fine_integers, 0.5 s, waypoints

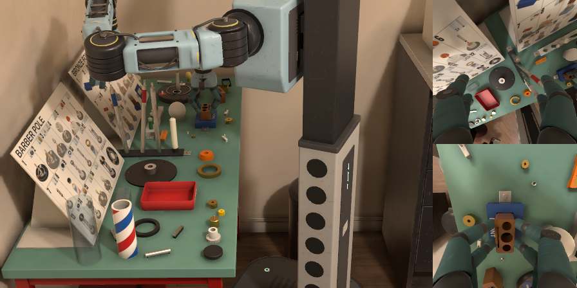R 373 -172 53, 0 0 -100, 91 42 0, 26, tips 19 -21 130, 19 21 131, -19 21 131, -19 -21 131. L 472 161 282, 0 0 -100, -10 -100 0, 112, tips 19 66 131, 19 -66 131, -19 -66 131, -19 66 131. Base. Camera -556 1457 906, 43 -77 -47, -89 -46 -5
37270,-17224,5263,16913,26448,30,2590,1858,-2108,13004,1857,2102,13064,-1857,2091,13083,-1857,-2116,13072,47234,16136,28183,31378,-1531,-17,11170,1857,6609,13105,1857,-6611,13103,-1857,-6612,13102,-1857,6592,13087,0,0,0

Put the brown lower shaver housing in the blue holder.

37260,-17157,4826,16928,26425,42,1111,1858,-613,12508,1857,-354,12014,-1857,-407,11987,-1857,474,11977,47232,16149,28179,31369,-1530,-22,11170,1857,6612,13103,1857,-6616,13100,-1857,-6616,13100,-1857,6575,13060,0,3,0
